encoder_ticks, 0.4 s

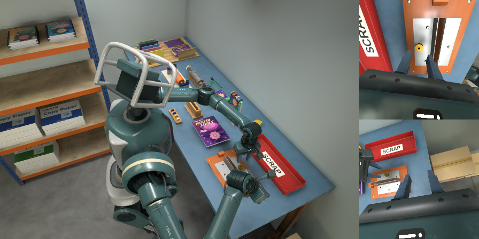R joints 49 72 -31 129 -111 78 35, 460 -277 1058, 63 18 -76, 26 -97 -1, 40. L joints 83 3 -86 69 -98 91 -22, 498 -40 915, 0 0 -100, -100 -3 0, 36. Torso joints 385. Base. Camera 76 -688 1898, 12 70 -71, 99 -16 0
2602,2862,1692,3519,790,2939,2445,40,2987,2083,1073,2838,928,3085,1793,36,385,0,0,2048

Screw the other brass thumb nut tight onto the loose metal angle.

2602,2862,1692,3519,790,2940,2445,40,3001,2083,1081,2839,939,3099,1794,36,385,0,0,2048
